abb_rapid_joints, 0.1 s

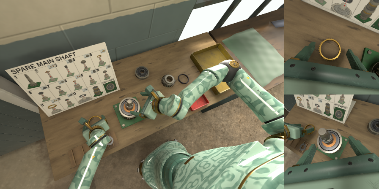R joints 90 14 -89 110 70 -91 -83, 504 66 187, 57 32 -75, 49 -87 0, 95. L joints 68 56 -82 104 54 -66 -99, 573 289 46, 59 0 -81, 0 -100 0, 92. Torso joints 289. Base. Camera 369 205 783, 25 -28 -93, -56 -82 10
T_ROB_R: MoveAbsJ [90.4,14.0,-89.0,109.8,70.1,-90.9,-82.9], vmax, fine, tool0;
T_ROB_R: g_MoveTo 95.0;
T_ROB_L: MoveAbsJ [68.1,56.1,-81.9,104.4,54.0,-65.8,-99.2], vmax, fine, tool0;
T_ROB_L: g_MoveTo 91.9;
Set_torso [288.7];
Set_base [0.0,0.0,0.0];

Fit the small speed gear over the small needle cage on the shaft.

T_ROB_R: MoveAbsJ [91.7,20.6,-88.6,115.6,73.7,-92.6,-81.7], vmax, fine, tool0;
T_ROB_R: g_MoveTo 108.1;
T_ROB_L: MoveAbsJ [68.2,56.1,-81.9,104.6,54.0,-66.1,-99.0], vmax, fine, tool0;
